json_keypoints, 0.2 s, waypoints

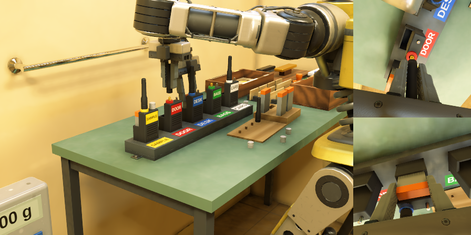R 459 81 909, -19 -1 -98, 3 -100 0, 47. L 423 206 978, 0 0 -100, -98 -20 0, 17. Base. Camera -425 1123 1276, 64 -71 -31, -75 -67 0
{"right": {"points": [481.9, 81.9, 1027.0, 457.5, 114.5, 909.3, 459.9, 47.4, 909.3]}, "left": {"points": [423.2, 205.4, 1098.0, 405.3, 201.9, 978.0, 441.1, 209.3, 978.0]}, "base": [0.0, 0.0, 0.000]}

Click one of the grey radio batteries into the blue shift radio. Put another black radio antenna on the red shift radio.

{"right": {"points": [481.6, 82.0, 1027.1, 457.7, 109.5, 909.2, 459.6, 52.4, 909.4]}, "left": {"points": [424.9, 205.8, 1097.4, 414.7, 203.9, 977.4, 434.6, 208.0, 977.4]}, "base": [0.0, 0.1, 0.000]}
